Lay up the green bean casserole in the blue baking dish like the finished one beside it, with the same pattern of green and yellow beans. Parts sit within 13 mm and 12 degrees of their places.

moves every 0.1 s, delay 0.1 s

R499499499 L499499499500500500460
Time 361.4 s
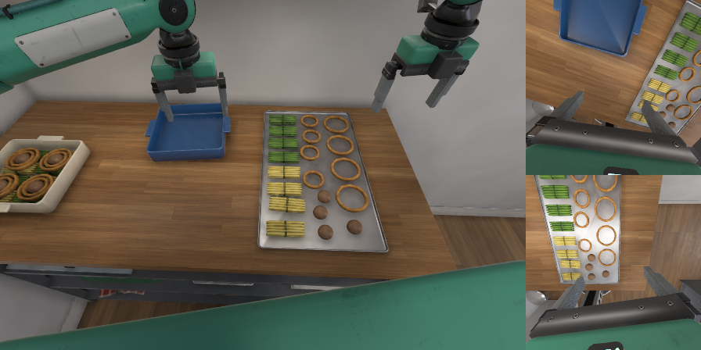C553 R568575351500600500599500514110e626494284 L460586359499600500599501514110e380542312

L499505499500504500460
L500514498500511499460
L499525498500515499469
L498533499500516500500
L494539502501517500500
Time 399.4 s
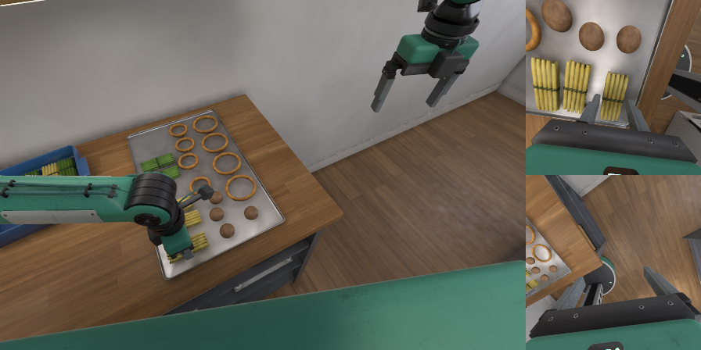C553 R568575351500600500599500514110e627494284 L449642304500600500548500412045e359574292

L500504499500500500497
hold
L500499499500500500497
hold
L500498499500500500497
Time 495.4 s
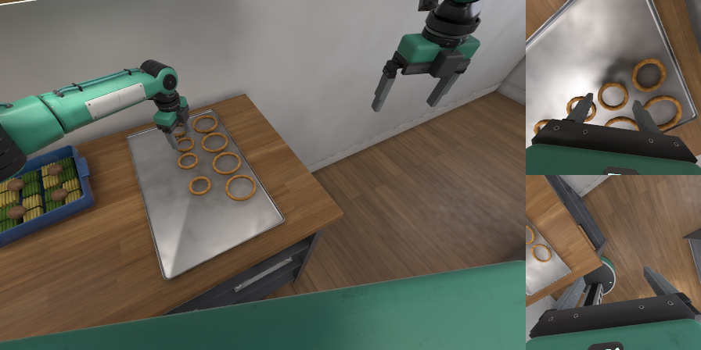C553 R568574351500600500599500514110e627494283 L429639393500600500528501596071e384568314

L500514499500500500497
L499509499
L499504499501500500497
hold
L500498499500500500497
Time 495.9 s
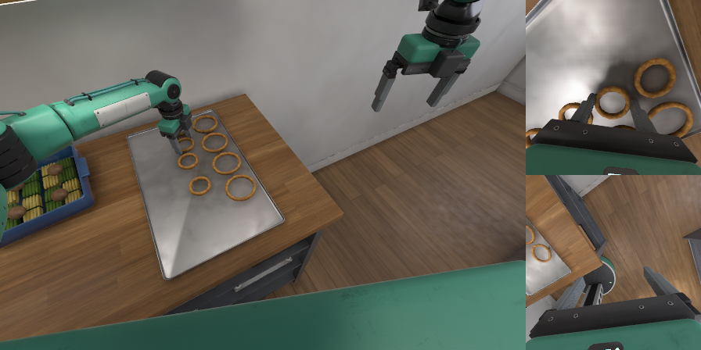C553 R568574351500600500599500514110e627494283 L429644393500600500528500596065e385571314

hold
L500499499500500500497
hold
L499497498e502497503
L499489499501500500500e499492501
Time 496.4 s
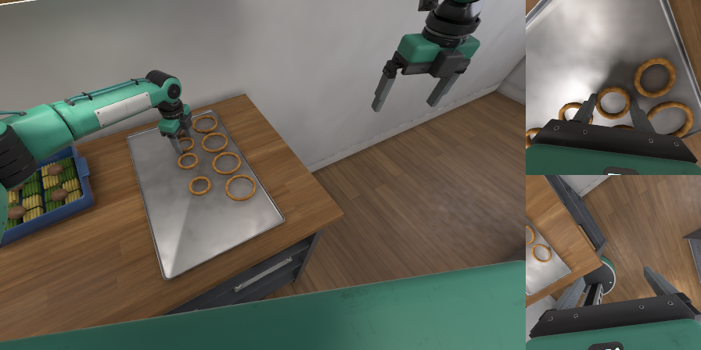C553 R568574351500600500599500514110e627494283 L430644393500600499528501596061e385571314

L498478499
L495467497
L489463494
L475466490
L461473485e473486483
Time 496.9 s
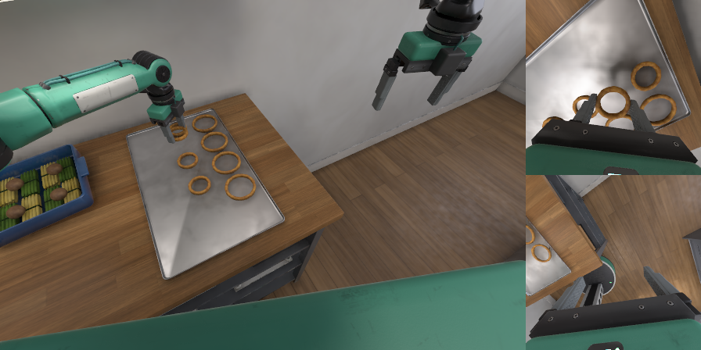C553 R568573351500600500599500514110e626494283 L426629392499600501528500596060e381563313

L451484482e468491476
L448492481e470496476
L448497481e472498475
L449500481e473499473
L449499481e476500475
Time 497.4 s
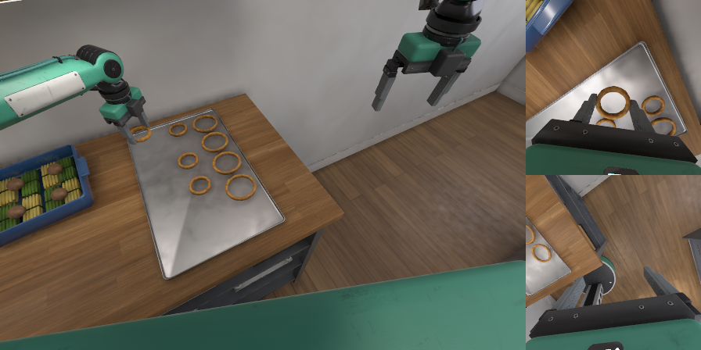C553 R568573351500600500599500514110e627494283 L398623382500600500527500596060e361558297

L449499481e478501474
L448499481e480499475
L448500480
L449499481
L449498481
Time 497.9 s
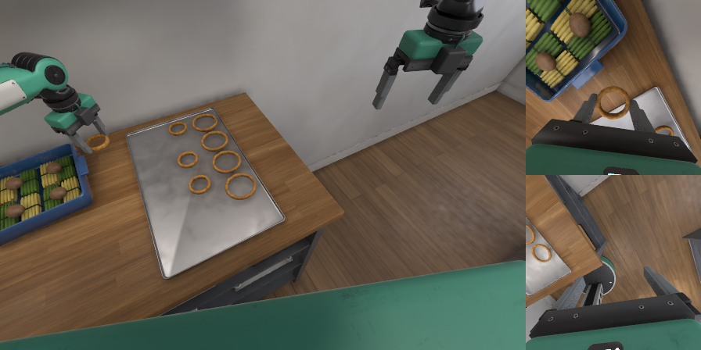C553 R568573351500600500599500514110e627494283 L373623373500600500528500596060e351557285

L449500481
L450501481e489497479
L455503483
L463505486
L474510490
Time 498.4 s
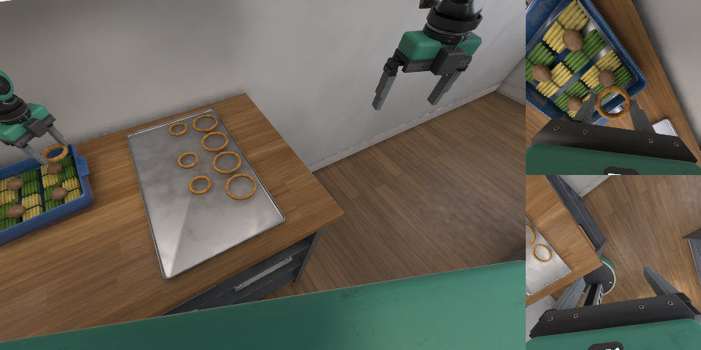C553 R568573351500600500599500514110e627494283 L345625364500600500528500596060e343558271

L484510494
L493508496
L498504498
hold
hold
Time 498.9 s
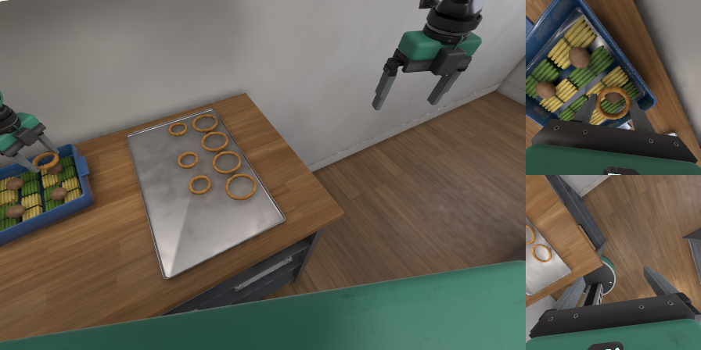C553 R568573351500600500599500514110e627494283 L340629362500600500528500596060e343560270

hold
hold
hold
L502499499
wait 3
L501505499
L501512499
